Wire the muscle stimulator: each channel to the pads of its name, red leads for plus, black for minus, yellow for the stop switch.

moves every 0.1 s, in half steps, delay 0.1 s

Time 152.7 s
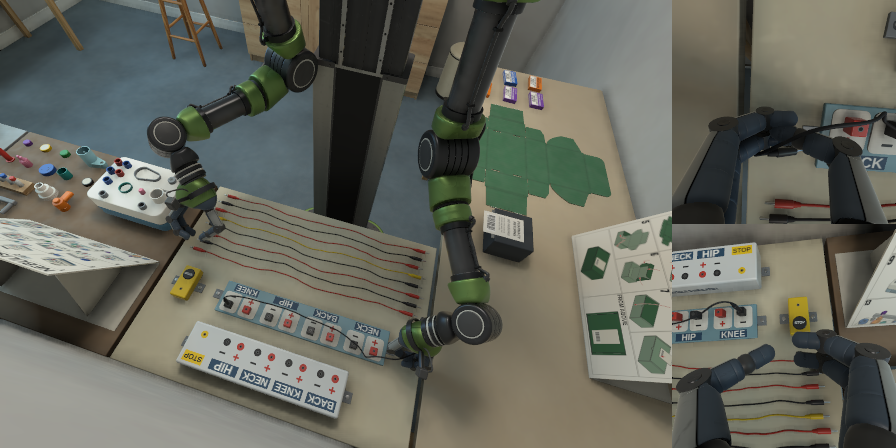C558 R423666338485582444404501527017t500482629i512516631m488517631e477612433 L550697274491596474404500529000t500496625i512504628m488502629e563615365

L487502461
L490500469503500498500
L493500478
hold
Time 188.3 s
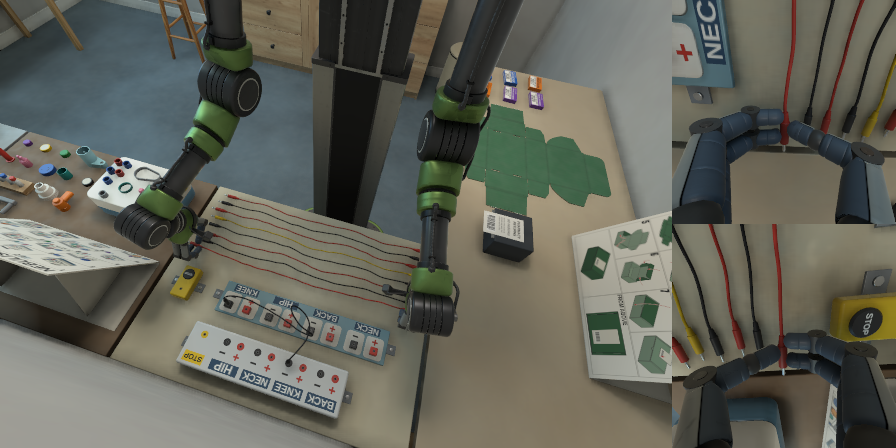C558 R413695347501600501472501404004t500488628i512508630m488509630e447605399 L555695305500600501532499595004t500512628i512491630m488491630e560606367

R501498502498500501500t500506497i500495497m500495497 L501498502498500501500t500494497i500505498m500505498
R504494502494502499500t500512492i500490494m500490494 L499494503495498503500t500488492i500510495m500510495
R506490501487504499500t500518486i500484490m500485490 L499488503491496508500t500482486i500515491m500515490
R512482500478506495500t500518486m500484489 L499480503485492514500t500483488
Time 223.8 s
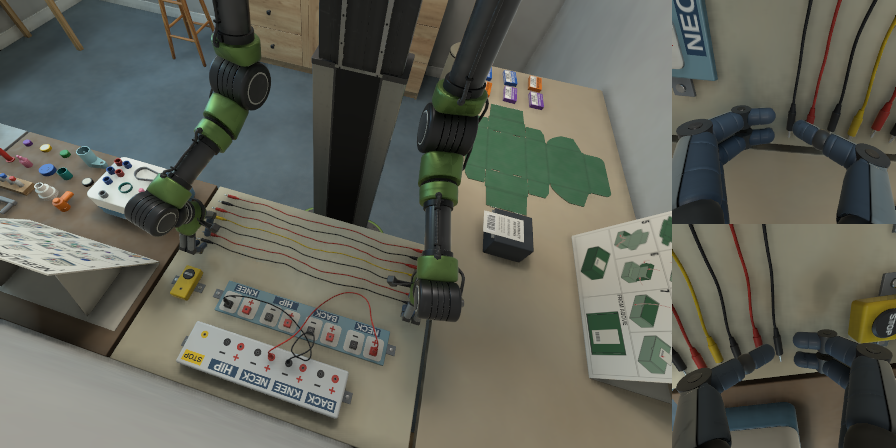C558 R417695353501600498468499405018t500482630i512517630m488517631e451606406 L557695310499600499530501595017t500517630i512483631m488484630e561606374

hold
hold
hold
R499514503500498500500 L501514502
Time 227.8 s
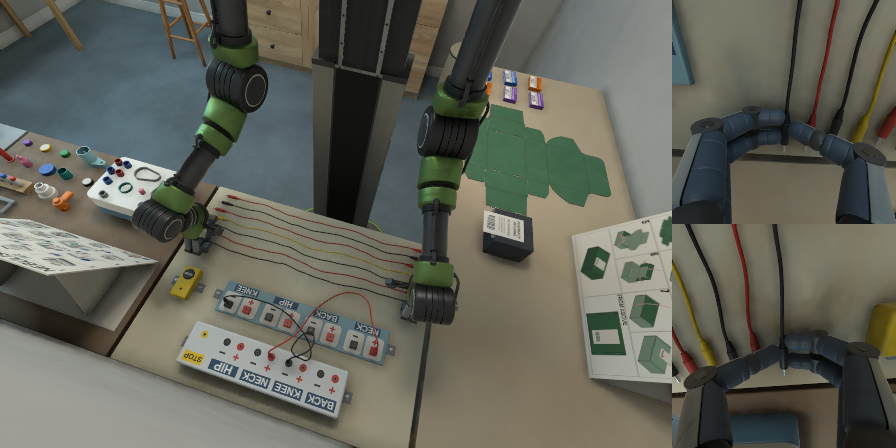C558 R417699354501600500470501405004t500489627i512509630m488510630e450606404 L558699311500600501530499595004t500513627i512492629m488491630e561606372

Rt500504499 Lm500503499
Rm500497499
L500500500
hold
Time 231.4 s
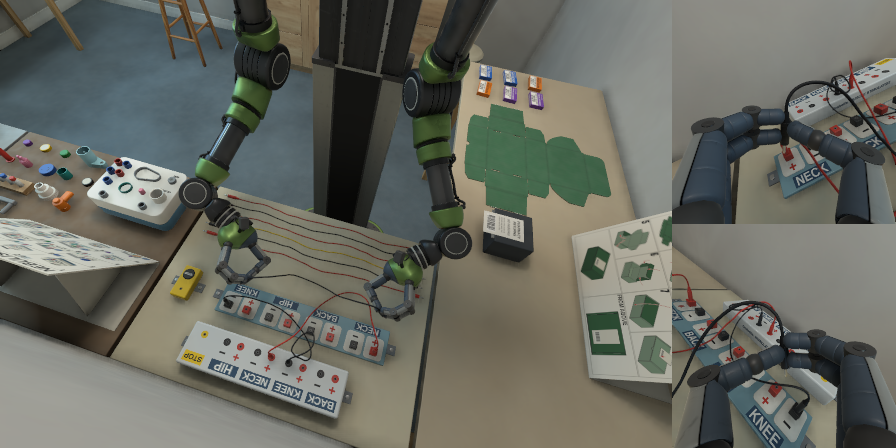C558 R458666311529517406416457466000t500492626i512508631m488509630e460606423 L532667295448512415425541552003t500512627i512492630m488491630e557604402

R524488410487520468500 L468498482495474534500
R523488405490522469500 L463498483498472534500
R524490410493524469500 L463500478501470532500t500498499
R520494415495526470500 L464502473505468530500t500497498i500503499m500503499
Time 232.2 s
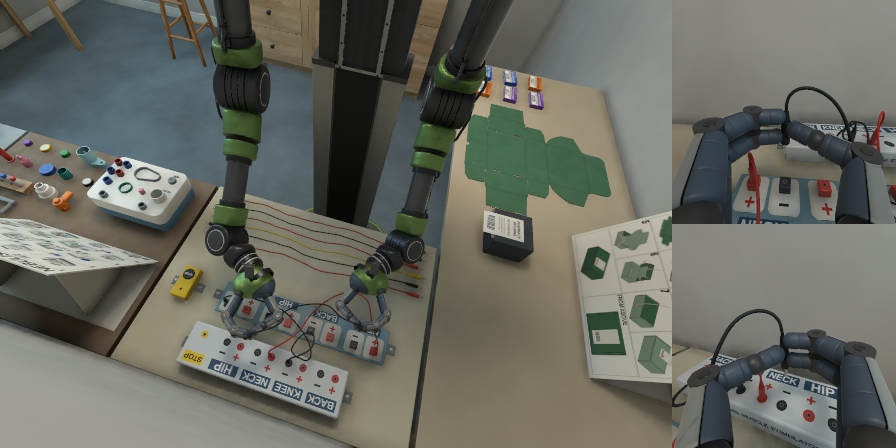C558 R464663281505498400401488495000t500492626i512508631m488509630e454606399 L521667287479496402403509521002t500511627i512493631m488492630e565606395

R501518490506506494500 L498520489t500499500i500502498m500502499
Lt500499501i500502499m500502500
Lt500499504i500503501m500503502
Lt500499503i500500502m500501502
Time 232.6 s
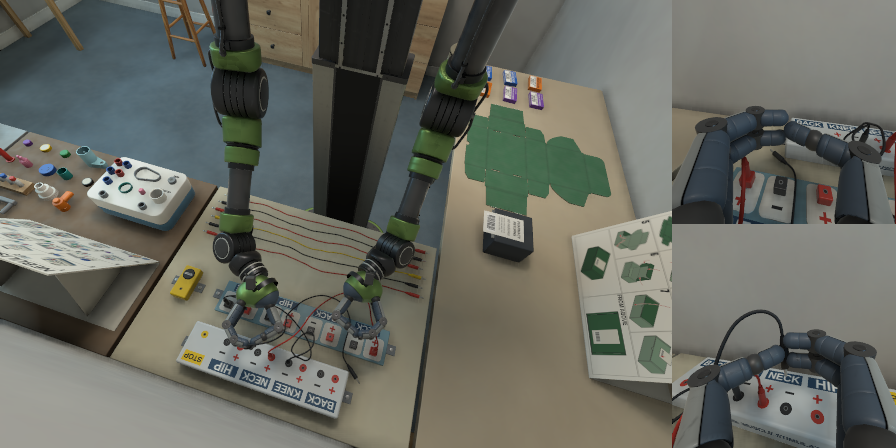C558 R464667277497502400400494502000t500492626i512508631m488509630e454605395 L520671283488502401401504513000t500509626i512495629m488495628e565606391

Lt500498502
L500498500501500502500t500496497i500503498m500504498
Lt500488491i500510494m500510494
Lt500482484i500516489m500515489
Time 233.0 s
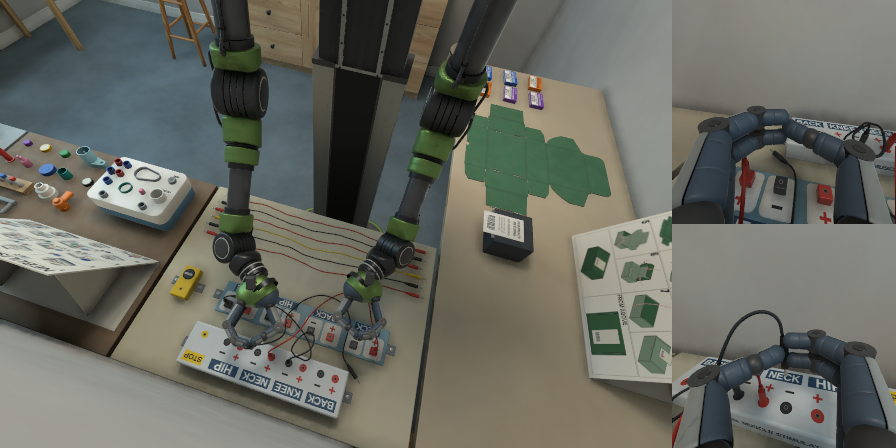C558 R464667277498502400400494502000t500492626i512508631m488509630e454605395 L520671282488502401401503512000t500506628i512497630m488497630e565606391

Lt500485487i500513491m500513491
Lt500492495i500506496m500506496
Lt500498500i500501499m500502499
Lt500501502i500499501m500499501
Lt500504502i500497501m500497501
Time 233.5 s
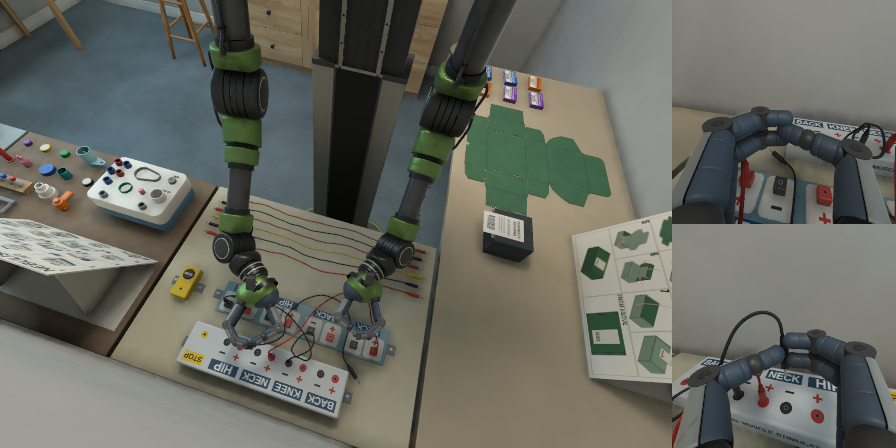C558 R464667277498502400400494502000t500492626i512508631m488509630e454605395 L520671282488502401401503512000t500502625i512499628m488499629e565606391

Lt500505503i500497502m500497502
Lt500504502m500497501
Li500498501m500498501
R501502502 L501502502
R501514502e500516500 L501514502e500516500
R501532502e499534498 L501534502t500494496i500505497m500505497e499534498
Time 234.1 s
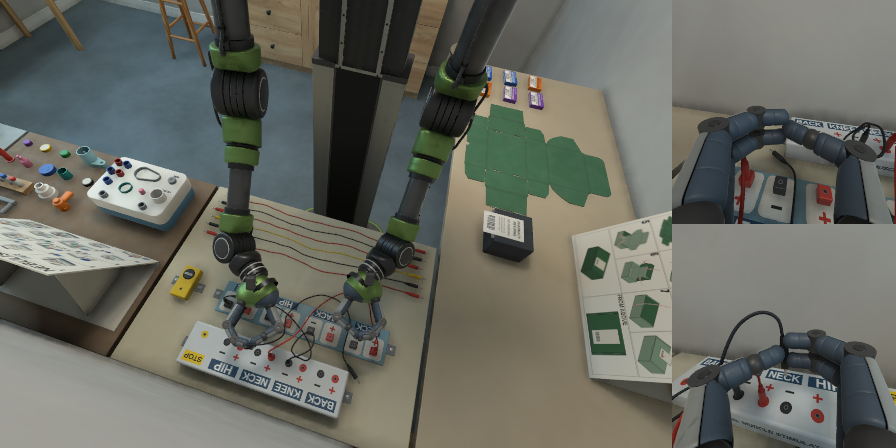C558 R464668277498502400400494502000t500492626i512508631m488509630e454605394 L520671282488502401401503512000t500507628i512496631m488496630e565606391

R499550503e500548496 L499550503t500486489i500512492m500512492e498550497
R498556501e499550491 L498556501t500482484i500517488m500517488e499552494
R500552500e500552496 L498552501t500485487i500515490m500515490e499552498
R500538500e501548506 L501538502t500487490e501546506
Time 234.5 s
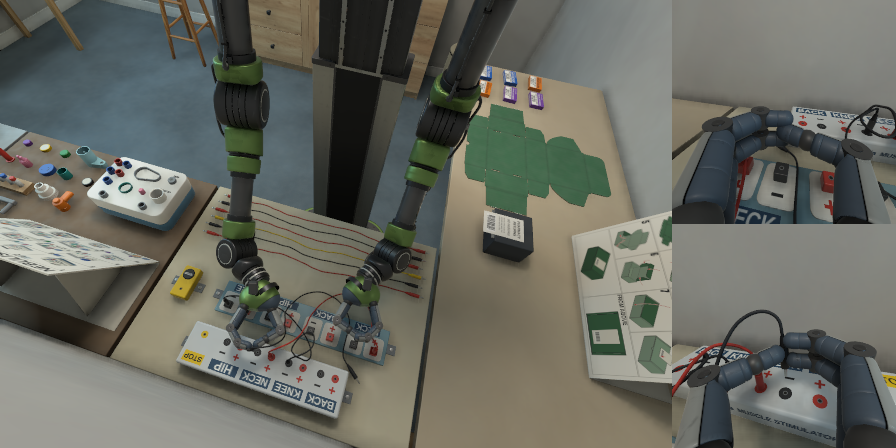C558 R464676277498502400400494502000t500492626i512508631m488509630e454611394 L520680282488502401401503512000t500501623i512501627m488501627e564613390

Re501532509 L501520502t500487491i500513492m500512492e503530508
hold
Lm500512492
R501498502 Lt500487490
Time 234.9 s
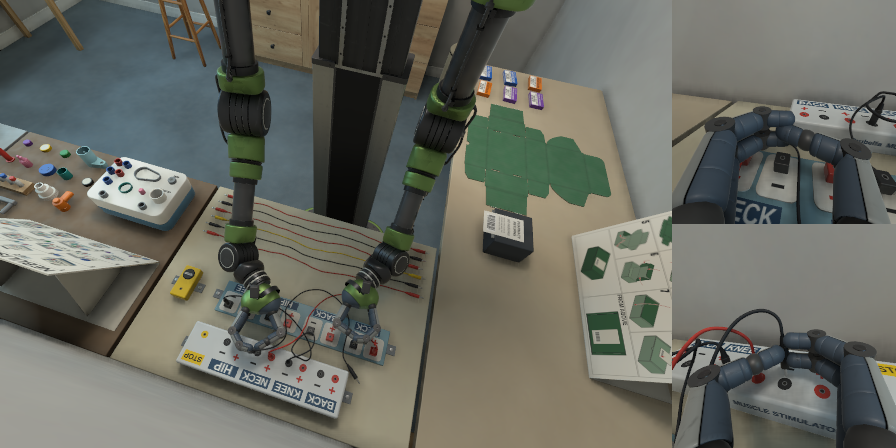C558 R464680277498502400400494502000t500492626i512508631m488509630e454618395 L520683282488502401401503512000t500501624i512501628m488501628e565619391

Li500513491m500513491
hold
L501498502
hold
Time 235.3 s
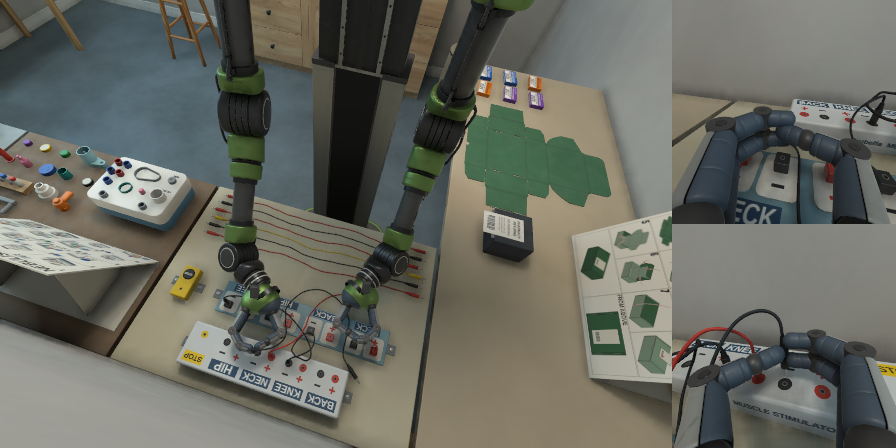C558 R464680277498502400400494502000t500492626i512508631m488509630e454618395 L520684282488502401401503512000t500501624i512502628m488502628e565619391

hold
Lt500486489
hold
hold
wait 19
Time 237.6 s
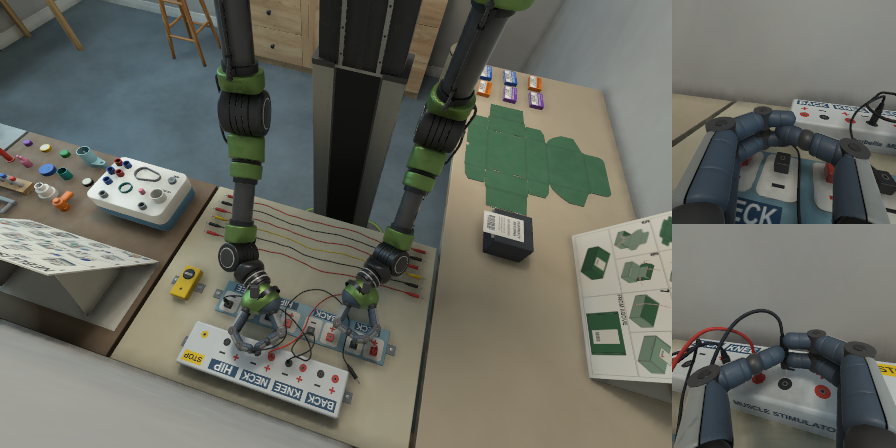C558 R464680277498502400400494502000t500492626i512508631m488509630e454618395 L520683282488502401401503512000t500501624i512502628m488502628e565619391

R501504509495500496500
R501508516490502492500
R499510513
R499510503493502497500
R499510494
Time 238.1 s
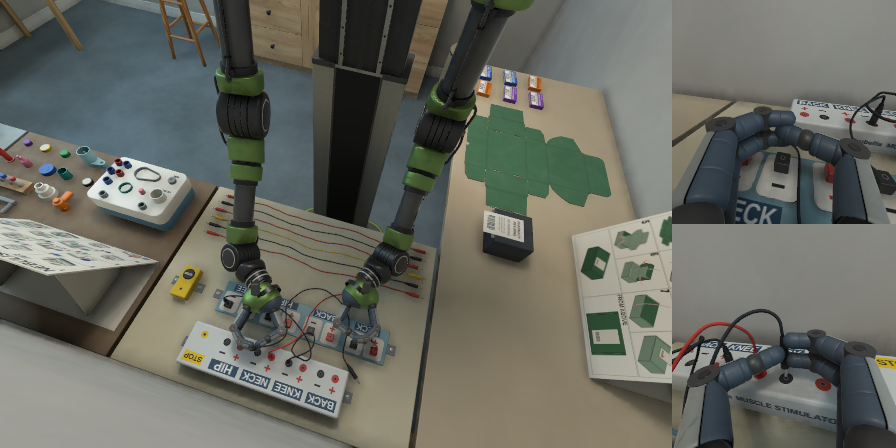C558 R464681278497499400400498503000t500492626i512508631m488509630e453617392 L520683282488502401401503512000t500501624i512502628m488502628e565619391

R501510490
R501508494
R500506500
R500506504
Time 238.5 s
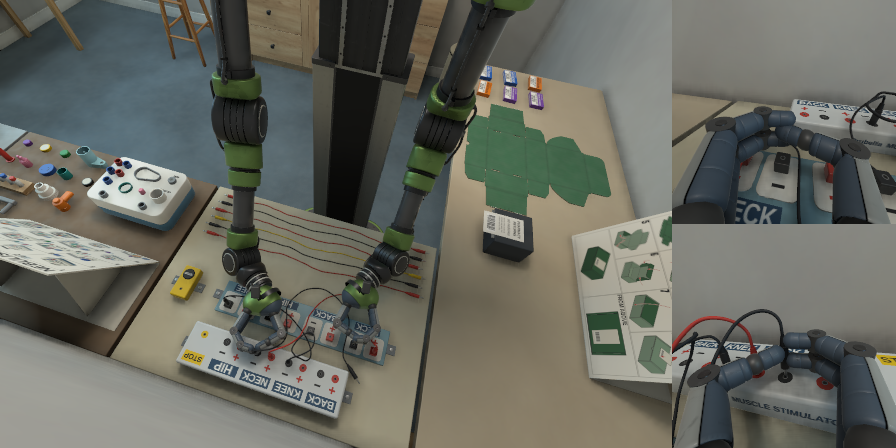C558 R464683277497497400400498503000t500492626i512508631m488509630e453615385 L520684282488502401401503512000t500501624i512502628m488502628e565619391

R499506506
R500506504
hold
hold
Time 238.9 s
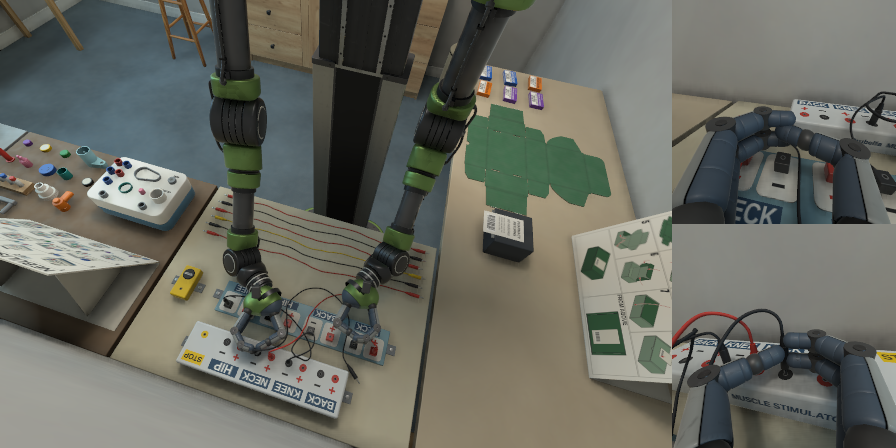C558 R464683277497497400400498503000t500492626i512508631m488509630e453614383 L520683282488502401401503512000t500501624i512502628m488502628e565619391

hold
R499500503
hold
hold
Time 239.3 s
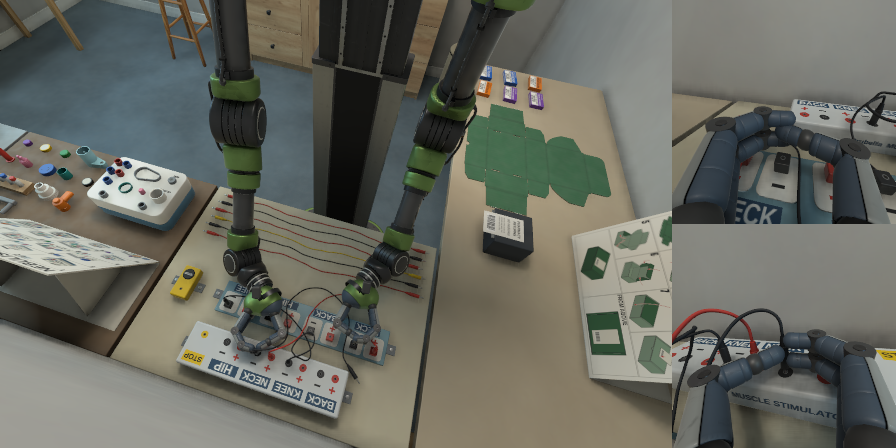C558 R464684277497497400400498503000t500492626i512508631m488509631e453614383 L520684282488502401401503512000t500501624i512502628m488502628e565619391

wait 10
Rt500514490i500487491m500486491
Rt500504497i500496496m500496496
R499498503t500493502i500506499m500505499
Rt500491503i500508500m500508500
Rt500489504i500510501m500508501
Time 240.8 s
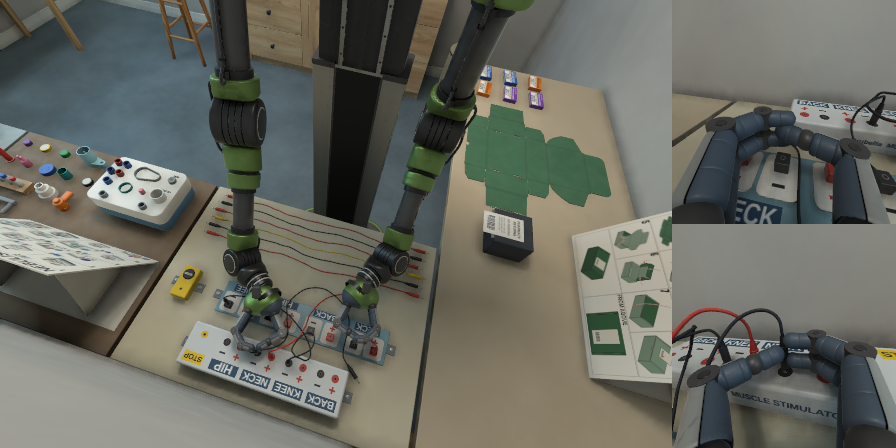C558 R464684278497497400400498503001t500491626i512509630m488510630e453614383 L520683282488502401401503512000t500501624i512502628m488502628e565619391

Rt500493503i500506501m500505501
R501498502t500498501i500502500
hold
R502496499507500500500
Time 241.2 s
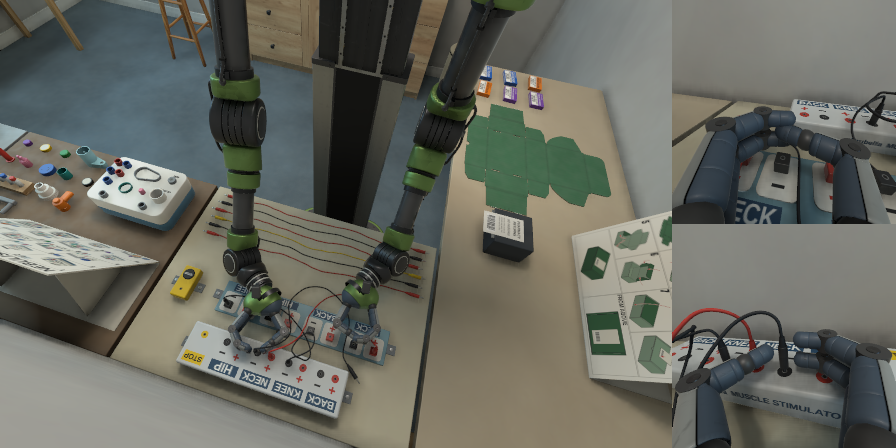C558 R464684278497497400400498503019t500481630i512517631m488517630e453614383 L520683282488502401401503512000t500501624i512502628m488502628e565619391

R501490497517500501500
R501486497520500502500
L499498503
R498494501
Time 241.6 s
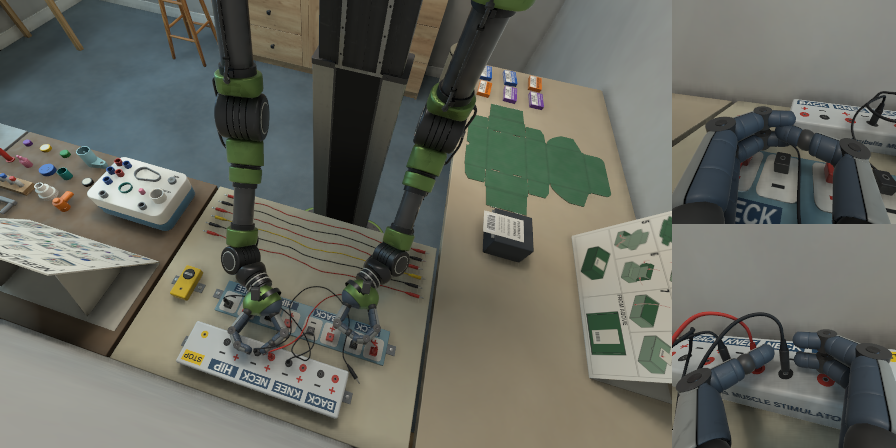C558 R464683277497505400400497503018t500482630i512517631m488517630e454617392 L520684282488502401401503512000t500501624i512502628m488502628e565619391

hold
hold
hold
hold
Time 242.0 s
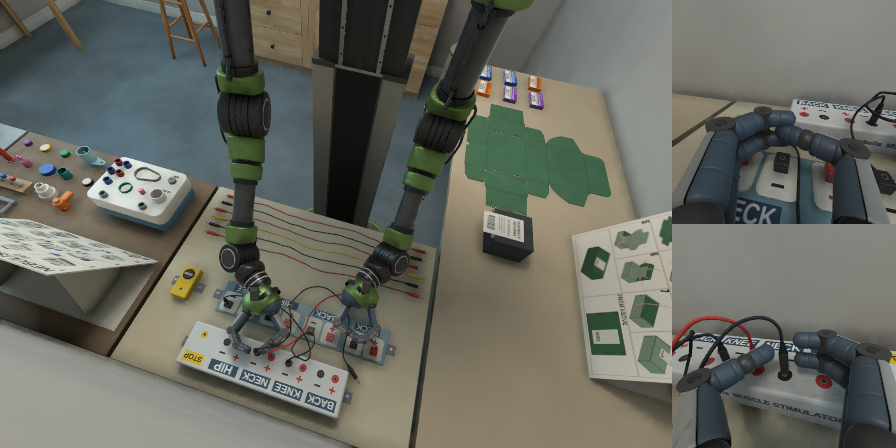C558 R464683277497507400400497503018t500482630i512517631m488517630e454617394 L520683282488502401401503512000t500501624i512502628m488502628e565619391

hold
R500496504
hold
hold
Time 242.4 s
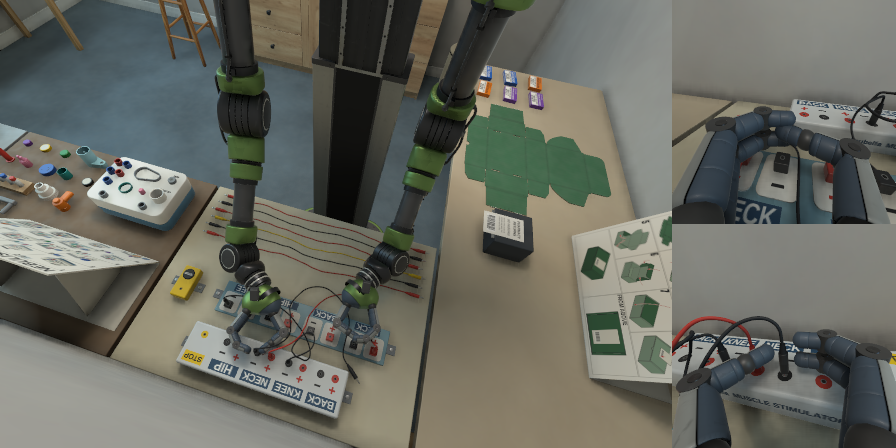C558 R464683277497507400400497503018t500482630i512517631m488517630e454617394 L520683282488502401401503512000t500501624i512502628m488502628e565619391

hold
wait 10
R500498500
R502498499t500505500i500496500m500496500
Ri500495500m500495500
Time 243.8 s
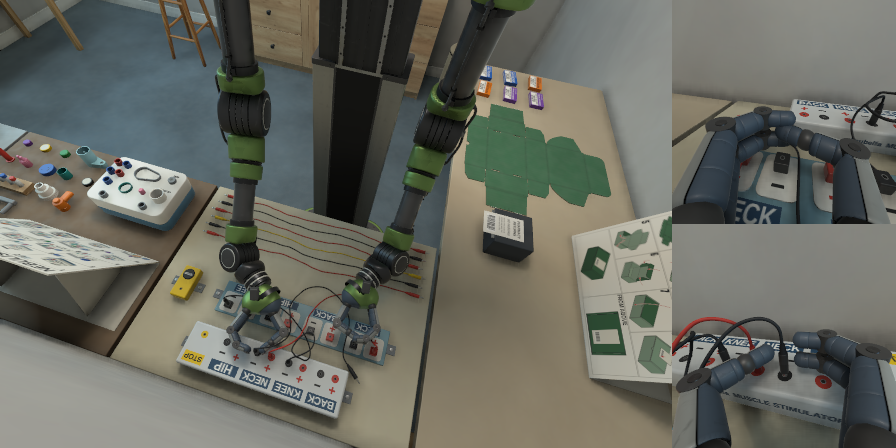C558 R464683277497507400400497503018t500482630i512517631m488517630e454617394 L520683282488502401401503512000t500501624i512502628m488502628e565619391

Rt500505500i500495500
Rt500505500i500495500m500495500
Rt500505500i500495500m500495500
Rt500503500i500495500m500495500
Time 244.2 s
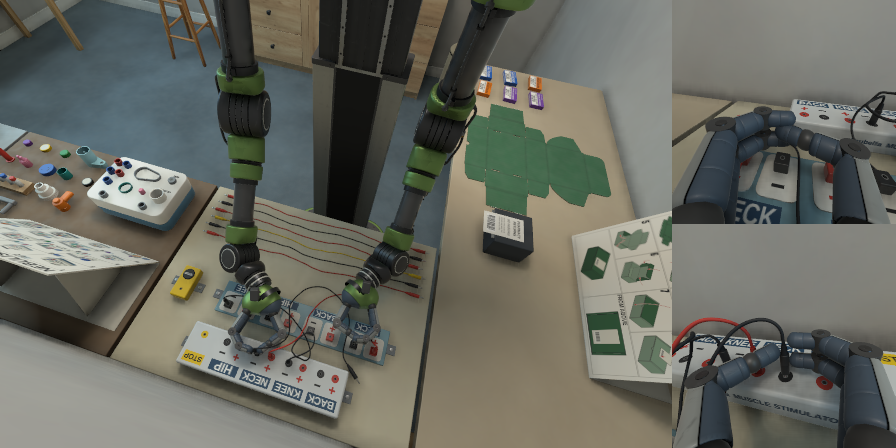C558 R464683277497507400400497503008t500487630i512512631m488512631e454617394 L520683282488502401401503512000t500501624i512502628m488502628e565619391

Rt500500499i500495500m500500499
Ri500495500m500501499
Rt500502499i500499499m500499499
Rt500511494i500494496m500492497
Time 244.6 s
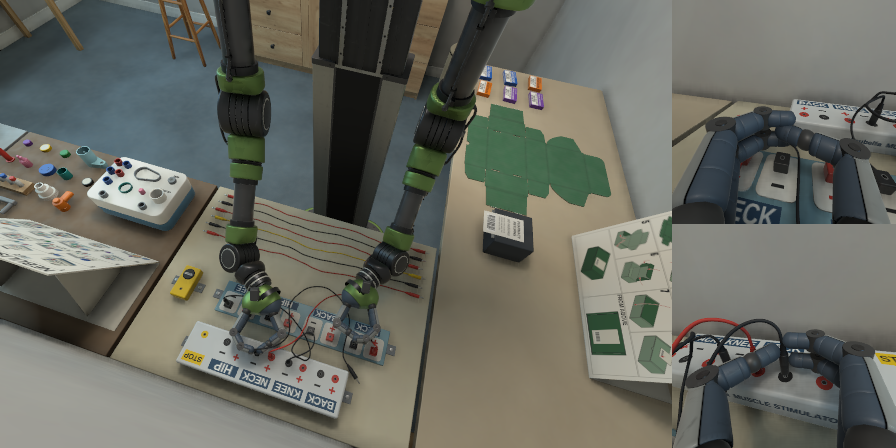C558 R464683277497507400400497503005t500487630i512507631m488511631e454617394 L520683282488502401401503512000t500501624i512502628m488502628e565619391

Rt500517488i500490492m500487493
Rt500515489i500490493m500488494
Rt500515489i500489493m500487493
R499502503
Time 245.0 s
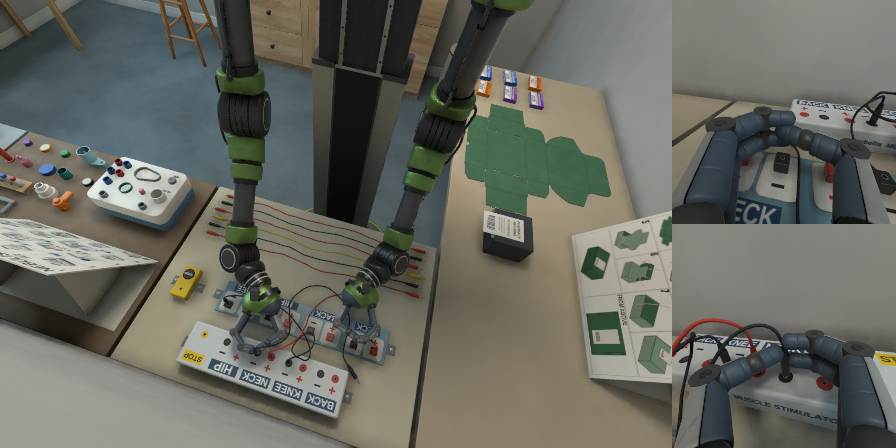C558 R464682277497507400400497503000t500491628i512506629m488510630e454617394 L520683282488502401401503512000t500501624i512502628m488502628e565619391

R499506506t500515489
R497512507t500516488i500488493m500486492
R498518508t500518486i500487491m500484490
R498524508t500519484i500485490m500482489
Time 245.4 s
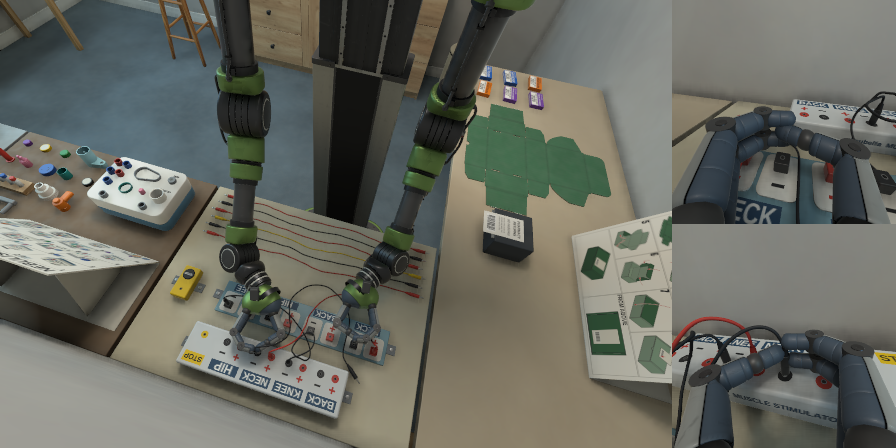C558 R464683277497506400400497503000t500492628i512506629m488510630e454617393 L520683282488502401401503512000t500501624i512502628m488502628e565619391

R497528511t500519485
R496526509
Ri500486491
R496514509
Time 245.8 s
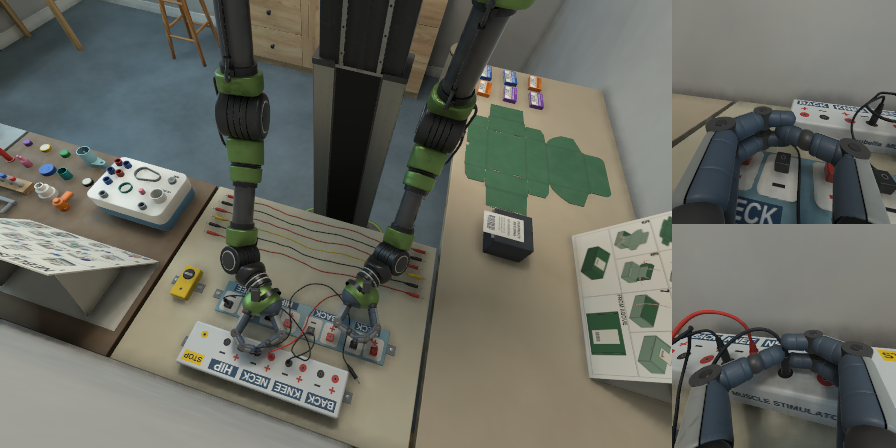C558 R464684277497506400400496503000t500492627i512505629m488510630e453616390 L520683283488502401401503512000t500501624i512502628m488502628e565619391

R497506507t500518486m500483490
R499504506t500512491i500492495m500488493
R499502503t500500498i500503499m500498498
Rt500492502i500510501m500506500
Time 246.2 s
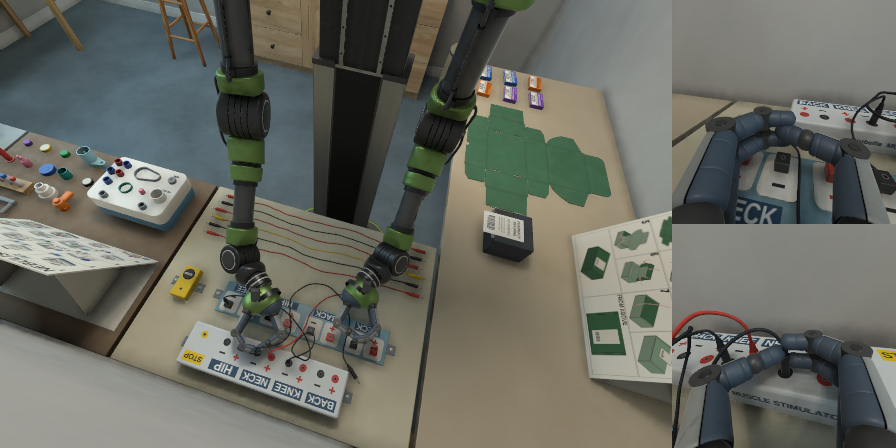C558 R464684277497507400400496503000t500492627i512505629m488510630e453617392 L520684282488502401401503512000t500501624i512502628m488502628e565619391

Rt500491502i500511501m500507500
Rt500491503i500511502m500507501
R499496503i500505502m500503501
Rt500498500i500501500
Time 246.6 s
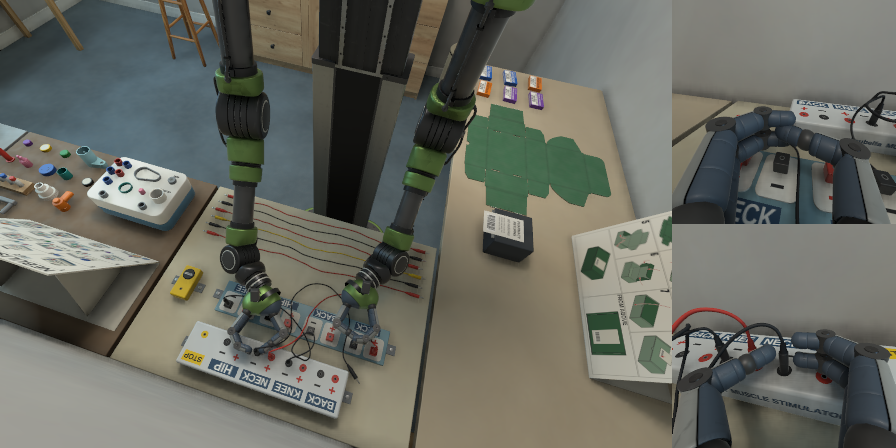C558 R464685277497507400400497503017t500482630i512517630m488517630e453617392 L520684282488502401401503512000t500501624i512502628m488502628e565619391

Rt500501500i500499500
hold
Rt500501500
hold
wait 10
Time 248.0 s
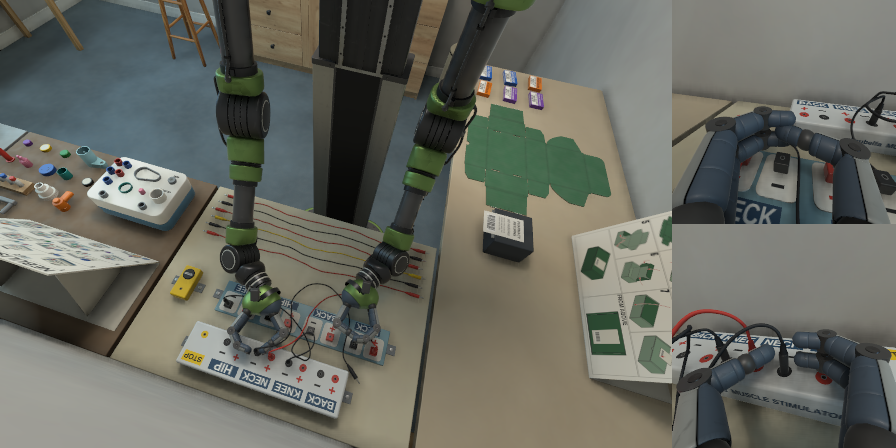C558 R464684277497507400400497503017t500482630i512517631m488517631e453617392 L520683282488502401401503512000t500501624i512502628m488502628e565619391

hold
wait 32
L501484502497502502500
L502466503496502505500t500490492i500510493m500509493
L502444503495506510500t500499500i500500499m500499499
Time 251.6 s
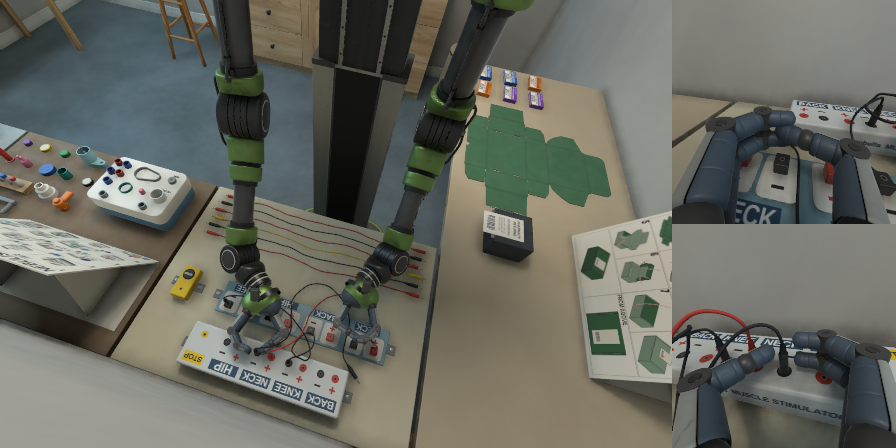C558 R464684277497507400400497503017t500482630i512517631m488517631e453617392 L520683282487502401401503513000t500501624i512502628m488502628e565619391

L501430502495510515500t500506504i500493502m500493502
L502434496503516520500t500516505i500484502m500484502
L504450491513522518500t500524505i500480502m500481502
L505468485524524516500t500526504i500479501m500479501
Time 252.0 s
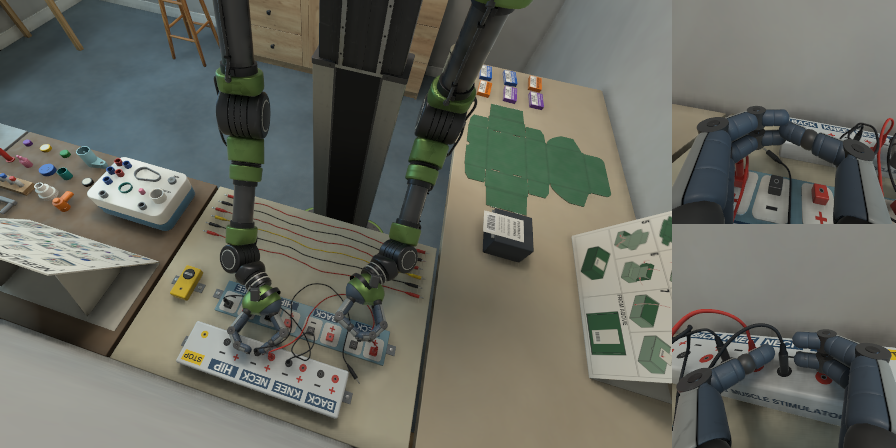C558 R464684277497507400400497503017t500482630i512517631m488517631e453617392 L520672282481500402402494519000t500509627i512493630m488493629e566618397

L504478483528526511500t500518501i500481501m500481501
L504484483532526506500i500487500
L504486483533524500500
L504490483536522494500
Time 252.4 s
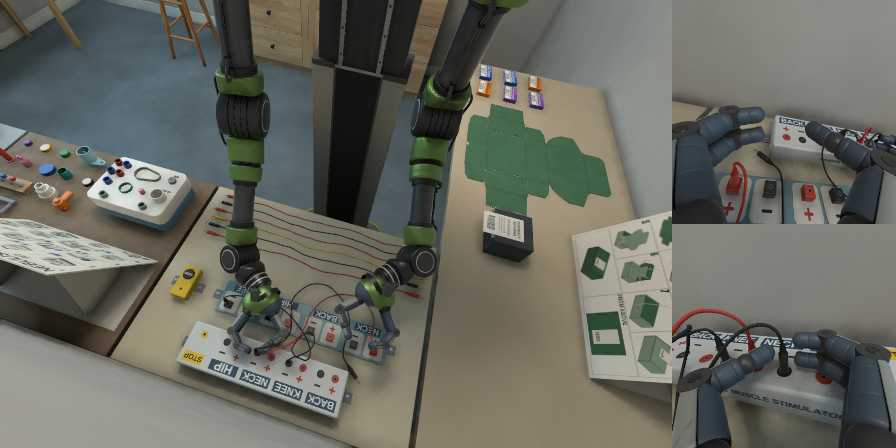C558 R464684277497507400400497503017t500482630i512517631m488517631e453617392 L520668279465514407407484532041t500530630i512472631m488472631e563618399

L504494483536520489500
L502500485538518486500
L500508486539516483500
L497514488539514480500
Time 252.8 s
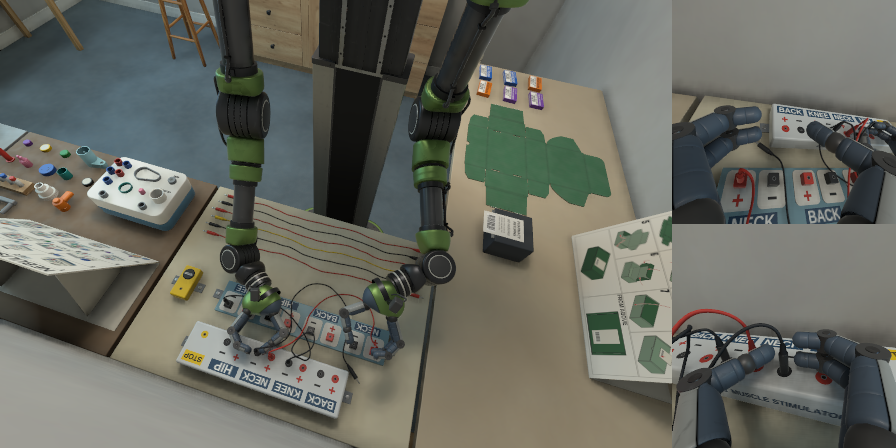C558 R464684277497507400400497503017t500482630i512517631m488517631e453617392 L520668276457536418410482540044t500531630i512470631m488471631e562618396

L496516486538514478500
L496518486537512477500
L496518486536508475500
L497518488537506472500
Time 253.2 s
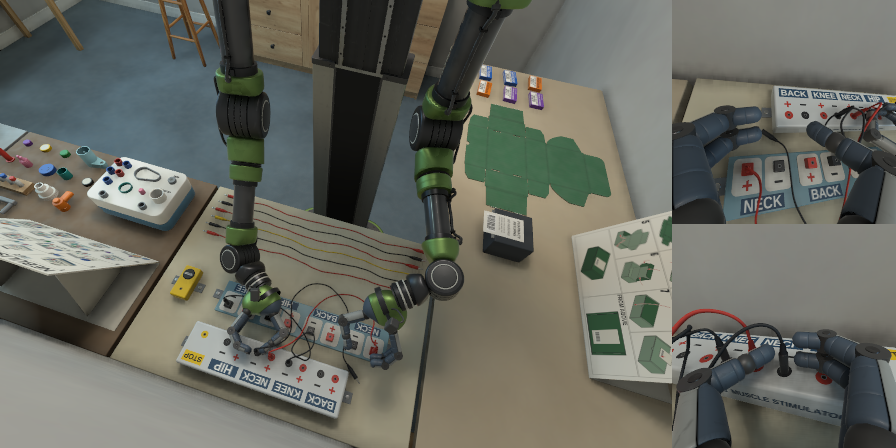C558 R464684277497507400400497503017t500482630i512517631m488517631e453617392 L520672274457559432411485543044t500531630i512470631m488470631e562619389

L498516489536504470500
L497514488536502470500
L496516490535500469500
L496518490533498470500
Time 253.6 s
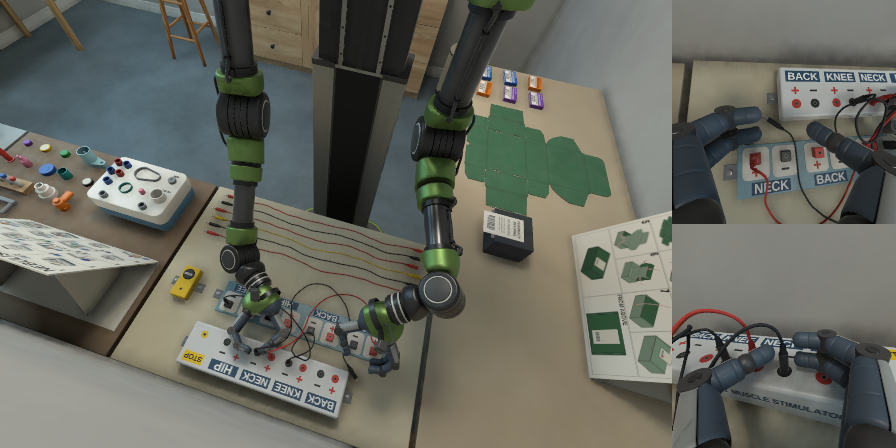C558 R464684277497507400400497503017t500482630i512517631m488517631e454617392 L520675272466576445410490542044t500531630i512470631m488470631e561619380

L497520492533496470500
L499528494534496472500
L500540496536494470500
L499548498535494473500
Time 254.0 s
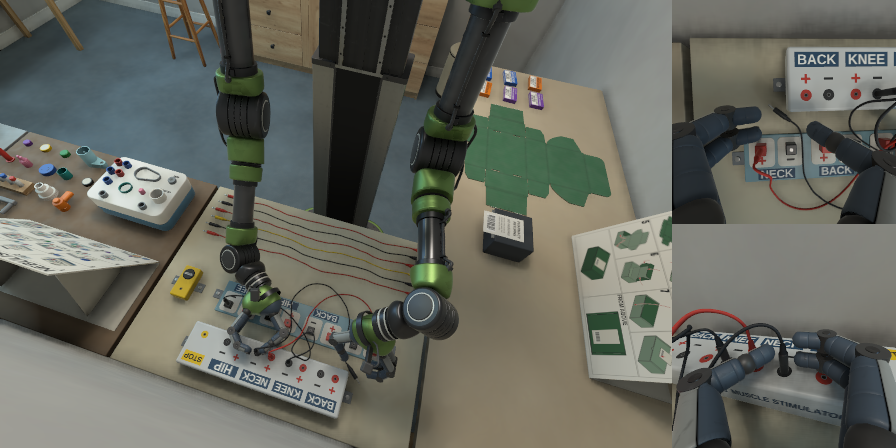C558 R464684277497507400400497503017t500482630i512517631m488517631e454617392 L519680271484592464408499539044t500531630i512470631m488470631e560619370

L498548501533496474500
L499538503528496480500
L499526503519498486500
L501512502511498491500
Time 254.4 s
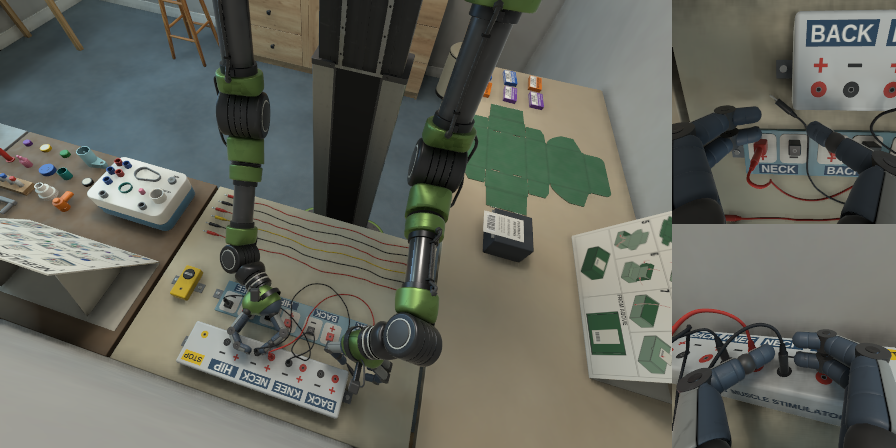C558 R464684277497507400400497503017t500482630i512517631m488517631e454617392 L520688271499598482407506537044t500531630i512470631m488470631e556616358

L501504502
hold
hold
hold
L499514503
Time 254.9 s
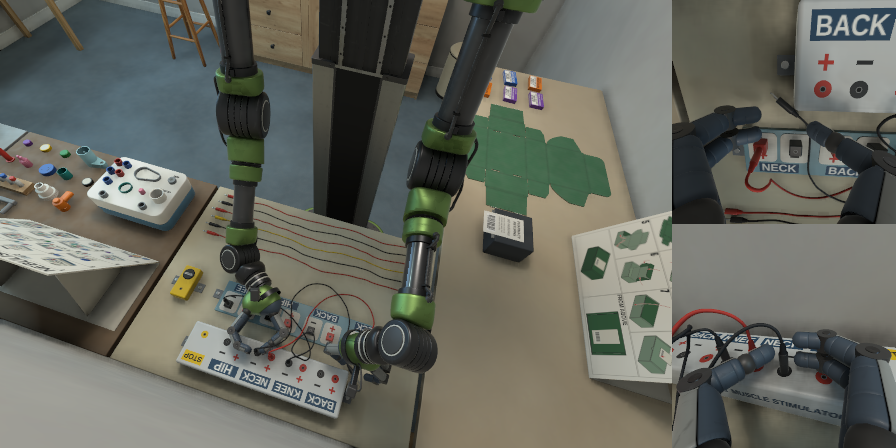C558 R464684277497507400400497503017t500482630i512517631m488517631e454617392 L520690271502599485407507537044t500531630i512470631m488470631e555615355

L499528503
L499538503
L500540500
L501540502
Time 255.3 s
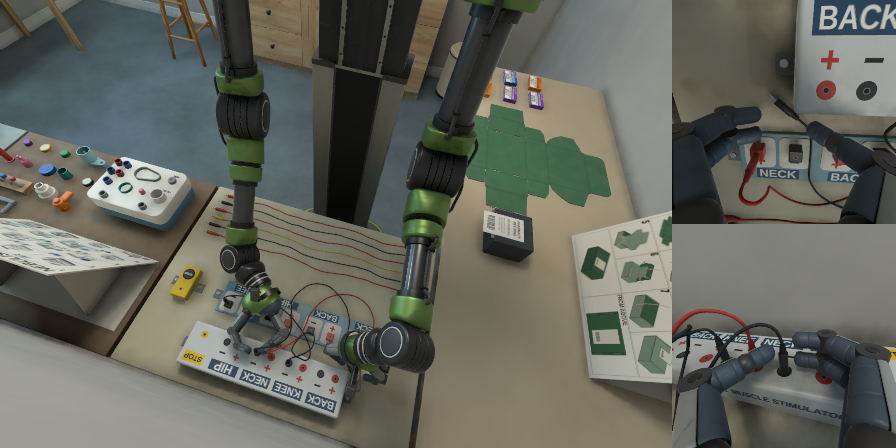C558 R464684277497507400400497503017t500482630i512517631m488517631e454617392 L520694271502599485407507537044t500531630i512470631m488470631e555615354

L501540502
L504528502t500497499i500502499m500502499
L507514500t500496500i500503500m500504500
L509502499t500499500i500501500m500501500
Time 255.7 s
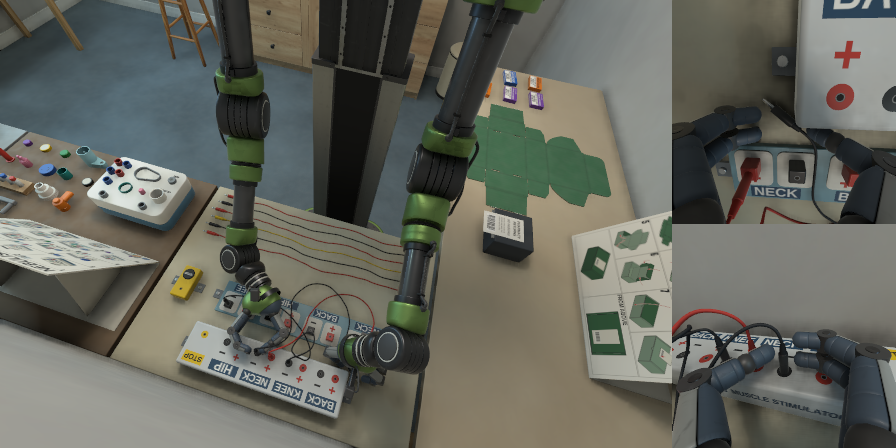C558 R464684277497507400400497503017t500482630i512517631m488517631e454617392 L520701271502599485407507537043t500531629i512470630m488471631e554614352

L511500498t500497499i500503499m500503499
L511500498t500495498i500504499m500504499
L512500497t500496499i500503499m500503499
L511498498t500496499i500503499m500503499
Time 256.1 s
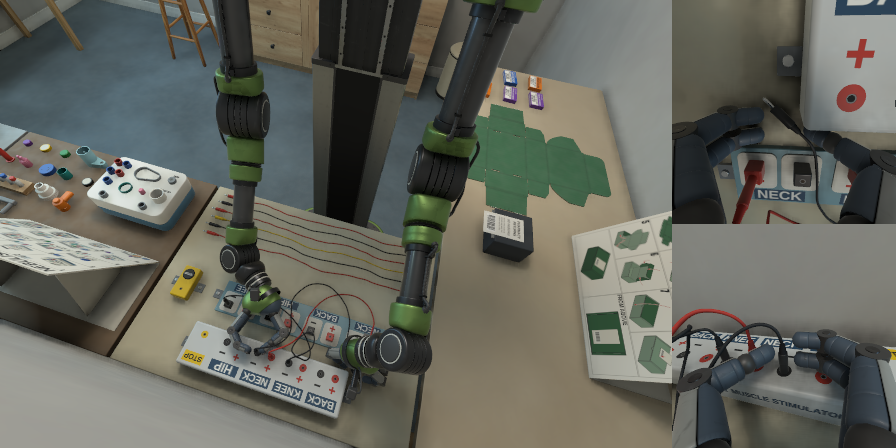C558 R464684277497507400400497503017t500482630i512517631m488517631e454617392 L521701271501599485407507537036t500527628i512473630m488474630e555614352

L511498498t500498500i500502500m500502500
L510498501t500499502i500502501m500502501
L510498501t500494502i500507501m500507501
L512498500t500501501i500500501m500500501
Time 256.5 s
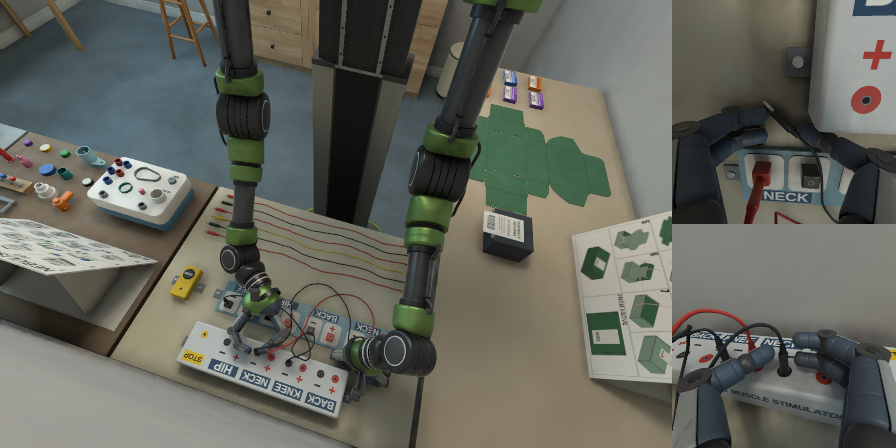C558 R464684277497507400400497503017t500482630i512517631m488517631e454617392 L523701270501599485407507537030t500524628i512476629m488477630e555614351

L511500498t500497499i500502499m500502499
Lt500495498i500503499m500504499
Lt500496499i500503499m500503499
L501498502t500498500i500502500m500502500
